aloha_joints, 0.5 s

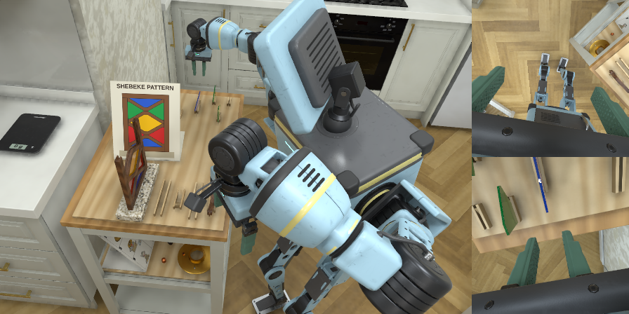R joints 98 111 -91 55 96 -85 -116, 80 -847 1010, 0 0 -100, 86 -51 0, 31. L joints 146 30 -94 91 -53 105 -115, 403 140 1323, 1 0 -100, 0 -100 0, 110. Torso joints 489. Base. Camera 599 499 1919, -34 -62 -71, -90 44 4
[2.550, 0.531, -1.639, 1.592, -0.930, 1.839, -2.010, 1.00, 1.711, 1.940, -1.595, 0.953, 1.676, -1.487, -2.031, 0.28, 0.489, 0.000, 0.000, 0.000]

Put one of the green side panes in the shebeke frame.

[2.554, 0.529, -1.637, 1.590, -0.929, 1.841, -2.009, 1.00, 1.770, 2.180, -1.775, 1.339, 1.658, -1.339, -1.894, 0.28, 0.488, 0.000, 0.000, 0.000]
